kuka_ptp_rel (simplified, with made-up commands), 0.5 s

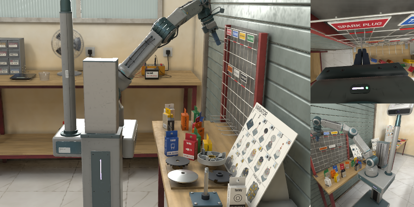R joints -95 -40 -108 56 -62 88 52, 403 -543 470, 4 -47 -88, -100 -9 0, 3. Torso joints 537. Base. Camera -1767 -249 674, 97 2 -24, 2 -100 1

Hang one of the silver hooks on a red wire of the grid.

PTP_REL {A1 3.11, A2 0.95, A3 0.27, A4 6.71, A5 -1.20, A6 -5.25, A7 3.55}
GRIP(0.0)
